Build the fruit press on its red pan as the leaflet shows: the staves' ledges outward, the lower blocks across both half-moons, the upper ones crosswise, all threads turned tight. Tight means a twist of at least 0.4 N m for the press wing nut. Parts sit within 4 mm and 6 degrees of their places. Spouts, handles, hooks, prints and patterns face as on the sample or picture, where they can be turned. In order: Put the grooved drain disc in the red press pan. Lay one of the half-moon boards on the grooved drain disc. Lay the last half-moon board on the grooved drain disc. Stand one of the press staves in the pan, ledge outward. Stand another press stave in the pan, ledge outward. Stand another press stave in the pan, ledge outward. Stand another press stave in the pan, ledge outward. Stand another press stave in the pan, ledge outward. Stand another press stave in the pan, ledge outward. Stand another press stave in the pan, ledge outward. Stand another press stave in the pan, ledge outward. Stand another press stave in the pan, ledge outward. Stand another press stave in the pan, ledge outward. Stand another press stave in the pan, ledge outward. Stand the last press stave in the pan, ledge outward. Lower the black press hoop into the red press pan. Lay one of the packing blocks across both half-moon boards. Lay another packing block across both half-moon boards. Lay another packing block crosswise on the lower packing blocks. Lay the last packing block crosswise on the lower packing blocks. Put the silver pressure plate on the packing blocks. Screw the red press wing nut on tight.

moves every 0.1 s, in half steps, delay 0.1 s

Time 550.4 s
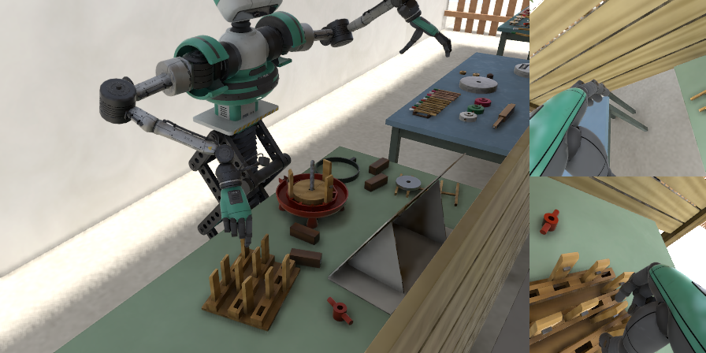C531 R482695492500600500516500401029t515516624i515577625m506544574r490541566l479539559e402615542 L642625661500600500405500531096t515532611i521375611m504375613r488374608l470378588e575620728

R483512457500554502500
R486512463498550500500
R488512472498542500500
R491510480500530502500
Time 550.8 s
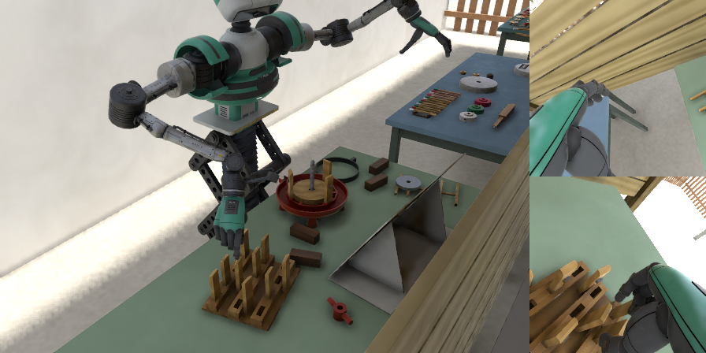C531 R479697485500600499484499401029t515516624i515577625m506544574r490541566l479539559e407616538 L642625661500600500405500531096t515532611i521375611m504375613r488374608l470378588e575620728

R494506487500520502500
R497502493500510500500
hold
hold
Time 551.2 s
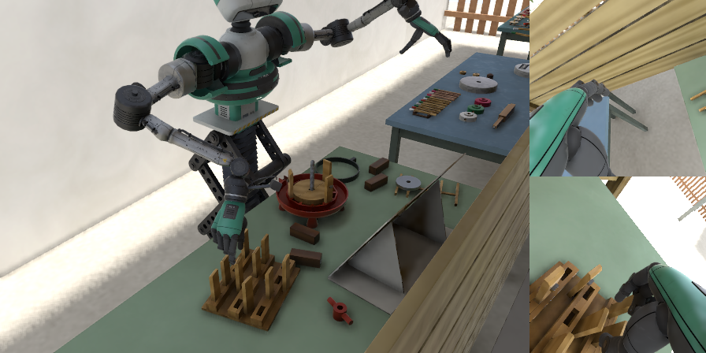C531 R478699483499600499472499404029t515516624i515577625m506544574r490541566l479539559e411616535 L642625661500600500405500531096t515532611i521375611m504375613r488374608l470378588e575620728

R502508500
R504516501
R502524500
R500526500
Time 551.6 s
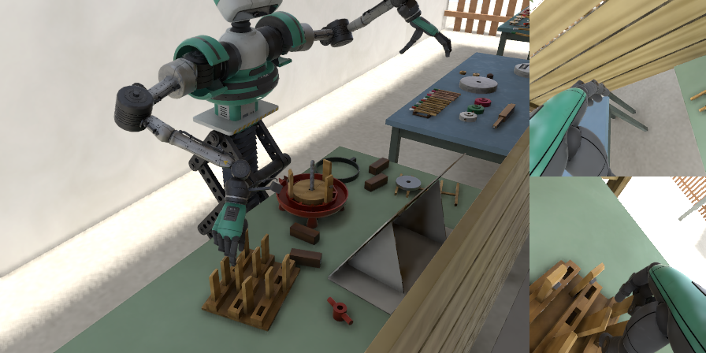C531 R478702483499600499472499404029t515516624i515577625m506544574r490541566l479539559e413617535 L642625661500600500405500531096t515532611i521375611m504375613r488374608l470378588e575620728

R500524500498500500500
R500518500
R500512500
hold
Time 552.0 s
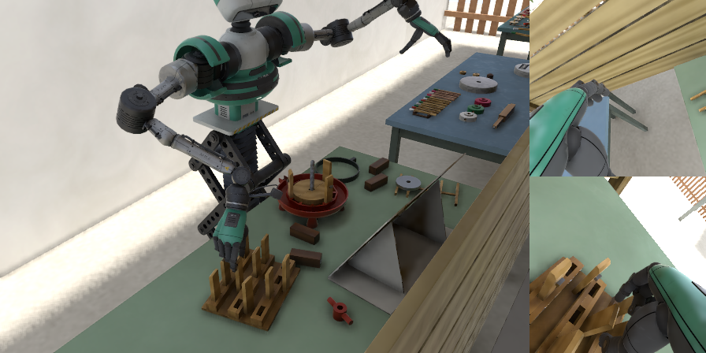C531 R478706483499600498472498404029t515516624i515577625m506544574r490541566l479539559e414618534 L642625661500600500405500531096t515532611i521375611m504375613r488374608l470378588e575620728

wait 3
Rt500503500i500498500
Rt500505500i500495500
hold
Rt500504500i500496500
Rt500503500i500496500
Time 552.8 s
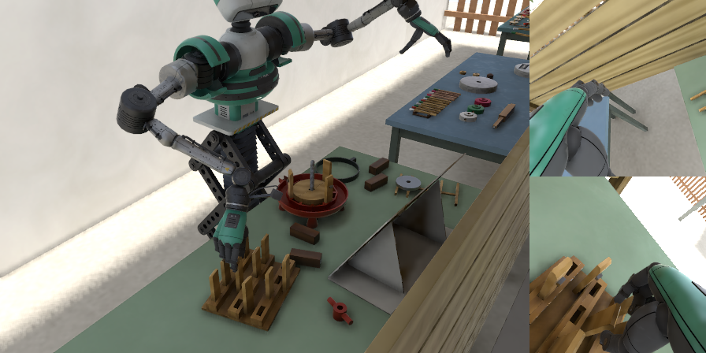C531 R478706483499600498472498404022t515521624i515572625m506544574r490541566l479539559e414618534 L642625661500600500405500531096t515532611i521375611m504375613r488374608l470378588e575620728

Rt500503500i500496500
Rt500503500i500496500
Rt500503500i500496500
Rt500503500i500496500
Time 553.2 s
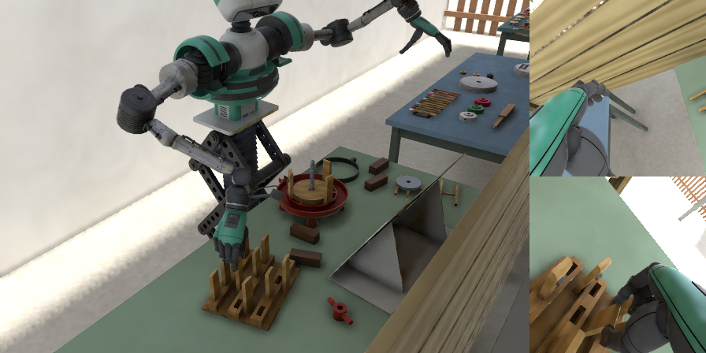C531 R478706483499600498472498404016t515524624i516568626m506544574r490541566l479539559e414618534 L642625661500600500405500531096t515532611i521375611m504375613r488374608l470378588e575620728

Rt499500500i500499500
Rt501508499i501492498m500500499r500500499l500500499
Rt501516496i502484495m500500497r500500497l500500497
R500496502t502521494i502480493l501500497
R500484502m500500497r500500497
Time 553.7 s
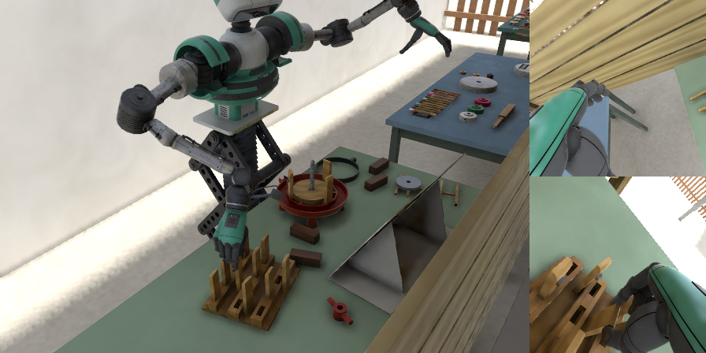C531 R478706483499600498472498404014t515526624i516566625m506544572r490541564l478539557e414618534 L642625661500600500405500531096t515532611i521375611m504375613r488374608l470378588e575620728

R500468500t502521494i503480493m500500497r500500497l501501498
R500450500m500500497l501501498
R500438500m500500497r500500497l500500498
R500432502500496500500m500500497l500500498
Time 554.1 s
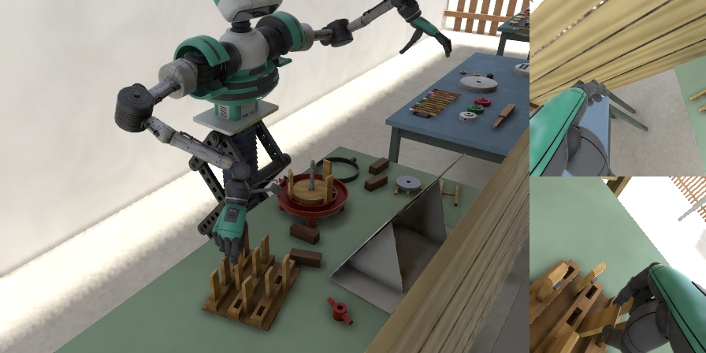C531 R478700483499600498472498404014t515526624i515566625m506544569r490541561l479540555e412617535 L642625661500600500405500531096t515532611i521375611m504375613r488374608l470378588e575620728

R503428507502490500500m500500497r500501497l500500498
R508420515502478500500
R514416529500464500500m500500497r500501498l500501498
R518424539500452500500e456500531 Le498500500
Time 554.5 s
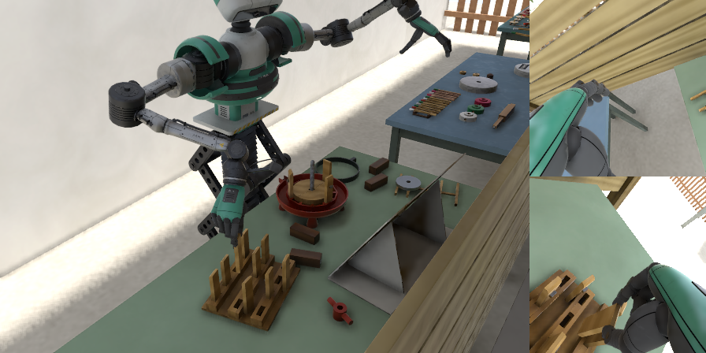C531 R479683485499600499483499401014t515526624i516566625m506544565r490541558l479540552e404614540 L642625661500600500405500531096t515532611i521375611m504375613r488374608l470378588e575620728

R523436544500446500500
R527450547502444498500m500501499r499501499l500501499
R526466551502444500500
R528474551502444500500
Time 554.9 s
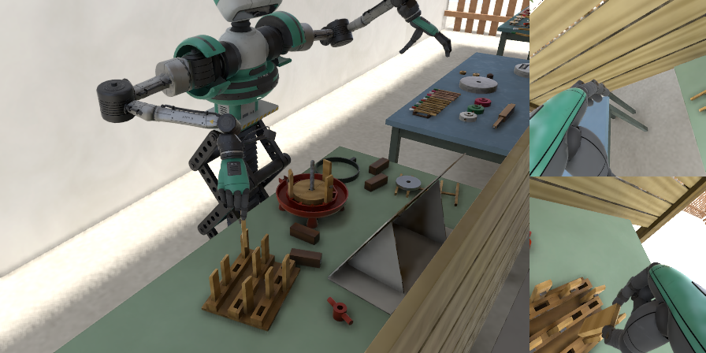C531 R484671493500600499516499401014t515526624i516566625m506544563r490542557l478541551e398615545 L642625661500600500405500531096t515532611i521375611m504375613r488374608l470378588e575620728

R528480551502442500500
R528486553502442500500
R528488553500444500500
R528490553500444500500
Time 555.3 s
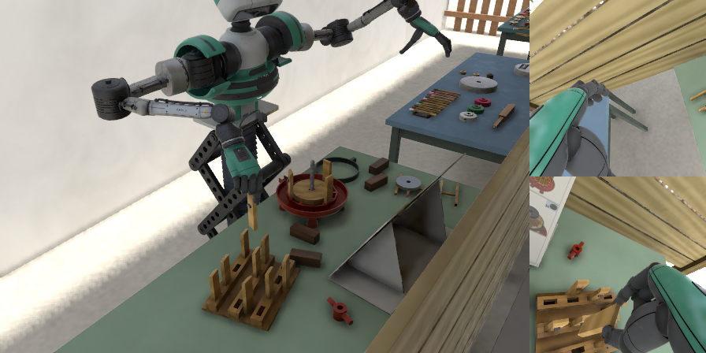C531 R490667506500600500558500419014t515526624i516566625m506545562r490542556l478542551e393615549 L642625661500600500405500531096t515532611i521375611m504375613r488374608l470378588e575620728

R530490553502442500500
R530490553502442500500
R530490553502444500500e503504494
R528490555502444500500e507506493
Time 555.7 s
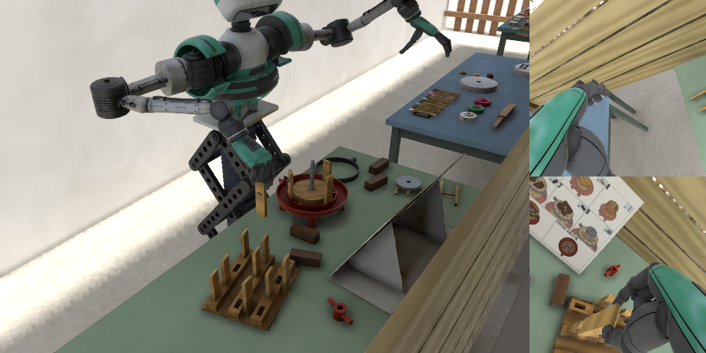C531 R496664517499600500586501449014t515526624i516566625m506545562r490542556l478542551e393614549 L642625661500600500405500531096t515532611i521375611m504375613r488374608l470378588e575621728

R528490555502444500500
R529488555500442500500
R529490555500442500500
R528490555500444500500
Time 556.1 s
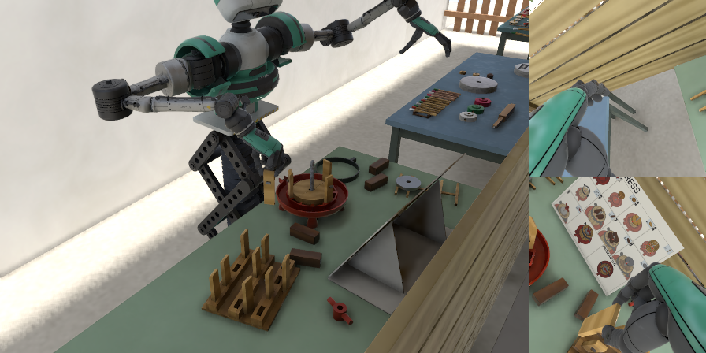C531 R502662528499600500599501487014t515526624i516566625m506545562r490542556l478542551e397614546 L642625661500600500405500531096t515532611i521375611m504375613r488374608l470378588e576621728

R528490555502444500500
R528490555502444500500
R528490555500444500500
R528490555500442502500
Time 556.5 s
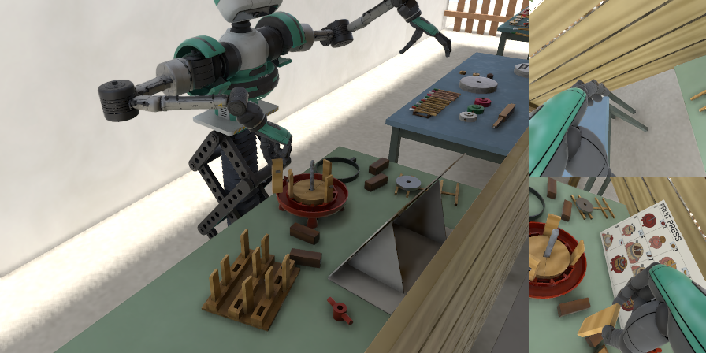C531 R508660540499600500596501527014t515526624i516566625m506545562r490542556l478542551e404613540 L642625661500600500405500531096t515532611i521375611m504375613r488374608l470378588e576621728

R528488555500442502500
R528490555500444500500
R526490555500444500500e560486467
R526490555500444500500e568482470
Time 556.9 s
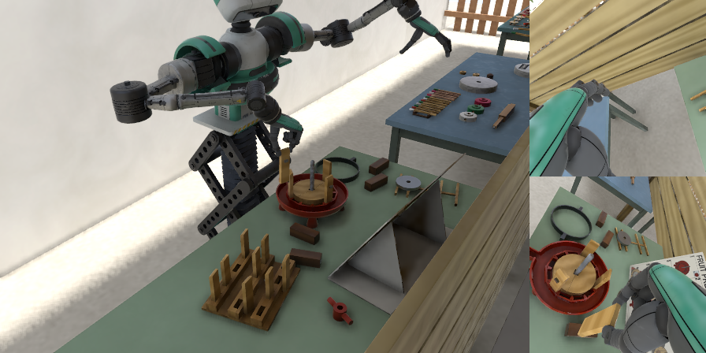C531 R513659550498600499581502559014t515526624i516566625m506545562r490542556l478542551e413612534 L642625661500600500405500531096t515532611i521375611m504375613r488374608l470378588e576621728

R528488555500444500500
R526490555500444502500
R526490555498444502500
R526490555498444500500
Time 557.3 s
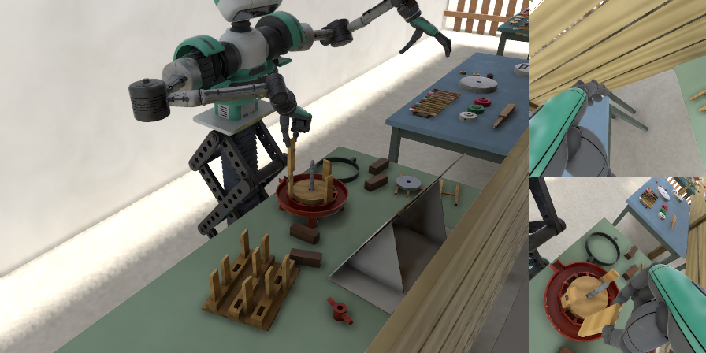C531 R519656562498600498546503589014t515526624i516566625m506545562r490542556l478542551e432608528 L642625661500600500405500531096t515532611i521375611m504375613r488374608l470378588e575620728

R528488555500444500500
R526490555500444500500e586488494
R526490553500444500500e589484500
R526490553500444500500
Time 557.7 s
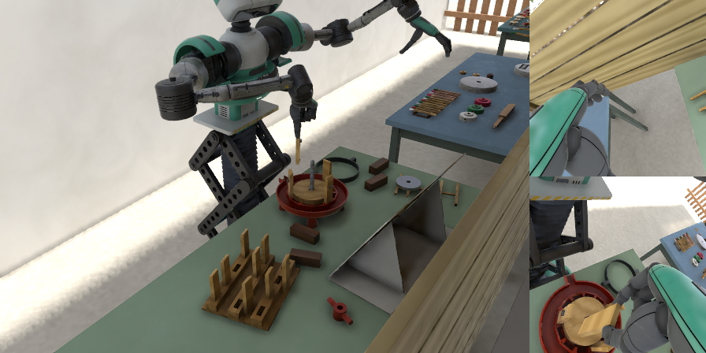C531 R525654574500600496507504600014t515526624i516566625m506545562r490542556l478542551e450606526 L642625661500600500405500531096t515532611i521375611m504375613r488374608l470378588e576621728

R526488553500444500500
R524490553498444500500
R523492548498444500500
R519496544498444500500e581490527
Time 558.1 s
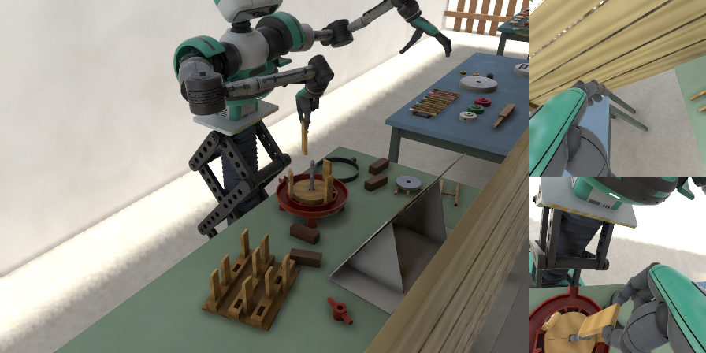C531 R530652584501600496467504594014t515526624i516566625m506545562r490542556l478542551e469605530 L642625661500600500405500531096t515532611i521375611m504375613r488374608l470378588e576621728

R518500539500444498500
R520514540498444498500
R523532544498446500500
R525552549498446500500e576516545
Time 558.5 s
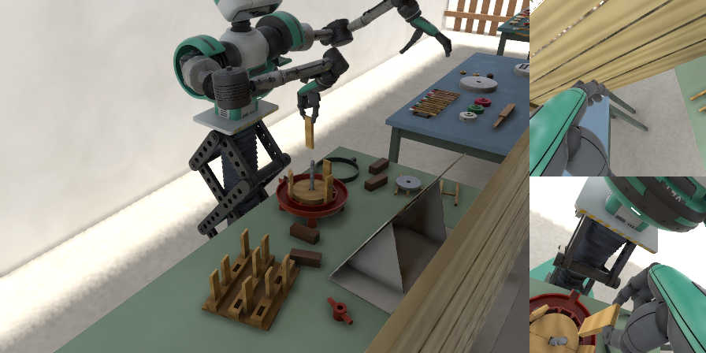C531 R534654593504600496432505573014t515526624i516566625m506545562r490542556l478542551e485606537 L642625661500600500405500531096t515532611i521375611m504375613r488374608l470378588e575620728

R525570549500448500500e571524548
R522588542500454498500e561536546
R517598533498462498500e548544540
R511594522498472498500e533542532
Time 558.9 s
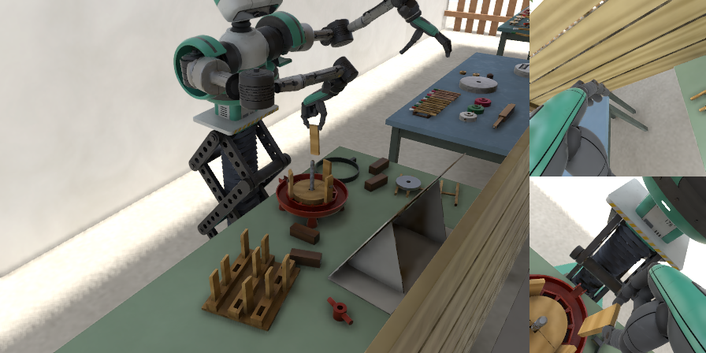C531 R539670602505600497411505545014t515526624i516566625m506545562r490542556l478542551e498612546 L643625661500600500405500531096t515532611i521375611m504375613r488374608l470378588e575620728

R508582515500480498500e524538526
R505558509500486498500e515524519
R503540507500492500500
R502520502500496500500
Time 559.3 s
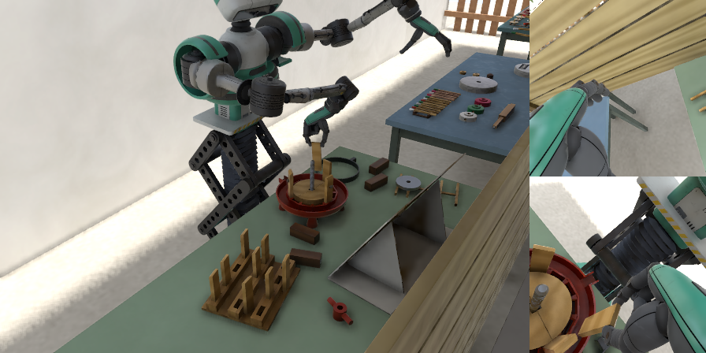C531 R541685605505600498406506532014t515526624i516566625m506545562r490542556l478542551e502618551 L642625661500600500405500531096t515532611i521375611m504375613r488374608l470378588e575620728

R500506500
hold
hold
hold
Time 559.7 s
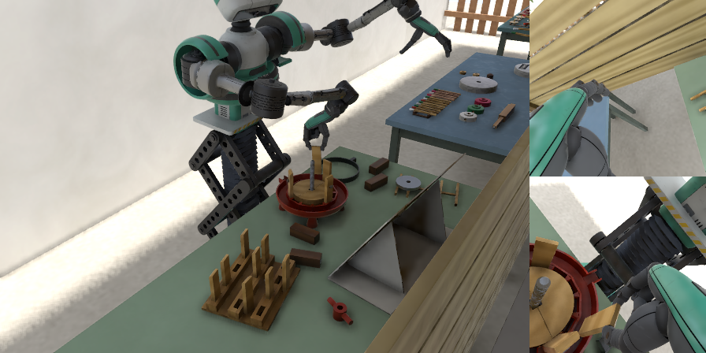C531 R541687606506600498405506531014t515526624i516566625m506545562r490542556l478542551e502619551 L642625661500600500405500531096t515532611i521375611m504375613r488374608l470378588e575620728

hold
R499502494500500498500
R496506487498500498500
R495510483499500496500
R493512481499502496500
